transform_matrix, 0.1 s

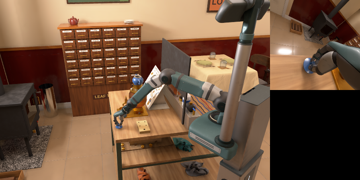R 712 251 31, 0 0 -100, 94 34 0, 10, tips 15 34 124, 21 59 125, 4 59 125. Base. Camera -423 1030 974, 69 -58 -43, -64 -77 -1
matrix: -0.337 0.941 -0.001 0.712 0.941 0.337 0.000 0.251 0.000 -0.001 -1.000 0.031; gripper: 0.010; thumb: 0.015 0.034 0.124; index: 0.021 0.059 0.125; middle: 0.004 0.059 0.125
base: 0.000 0.000 0.000

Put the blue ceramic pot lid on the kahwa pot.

matrix: -0.338 0.941 -0.002 0.712 0.941 0.338 0.001 0.251 0.001 -0.001 -1.000 0.043; gripper: 0.000; thumb: 0.016 0.039 0.123; index: 0.021 0.055 0.124; middle: 0.004 0.058 0.124
